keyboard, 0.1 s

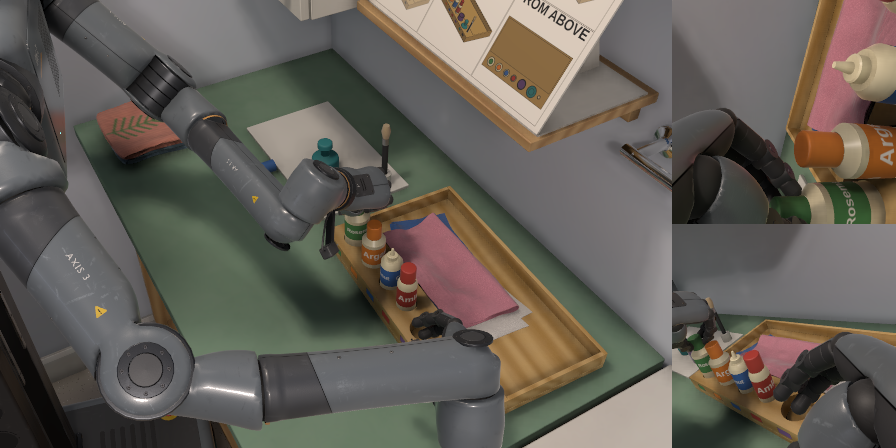R 93 849 653, -58 61 53, 68 1 74, 53, tips 17 12 124, 27 81 125, 6 81 125, -13 40 67. L 33 871 959, -17 78 60, -94 5 -33, 16, tips 17 -28 123, 25 -59 125, 6 -62 125, -14 -42 56. Camera 991, -1 69 72, 100 1 0

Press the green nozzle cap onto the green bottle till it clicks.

R> x1 L> f1 x15
